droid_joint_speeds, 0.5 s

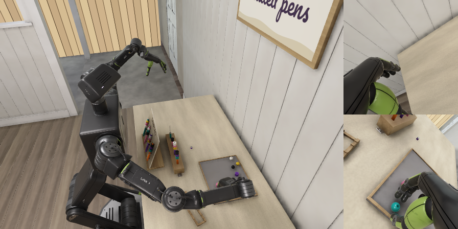R joints 64 40 -54 48 -80 95 84, 537 -321 32, 0 1 -100, -15 99 1, 29, tips 14 25 124, 24 69 126, 6 69 125, -10 40 66, -21 39 60. L joints 90 93 -44 116 -88 98 -151, 339 431 347, 0 0 -100, -99 -10 0, 96, tips 15 12 123, 21 -106 124, 4 -106 125, -13 -107 122, -28 -104 102. Torso joints 416. Base. Camera 205 -893 1035, 13 78 -62, 98 -20 -5

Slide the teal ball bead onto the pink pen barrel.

[-0.01, -0.01, 0.00, -0.02, 0.00, -0.02, -0.02, 0.76, 0.002, 0.010, 0.002, 0.000, -0.012, 0.000, 0.000, -0.010, 0.000, 0.000, 0.000, 0.000, 0.000, 0.000, 0.000, 0.00, 0.00, 0.00, 0.00, 0.00, 0.00, 0.00, 0.00, 0.000, 0.000, 0.000, 0.000, 0.000, 0.000, 0.000, 0.000, 0.000, 0.000, 0.000, 0.000, 0.000, 0.000, 0.000, 0.000, 0.000, 0.000, 0.000]
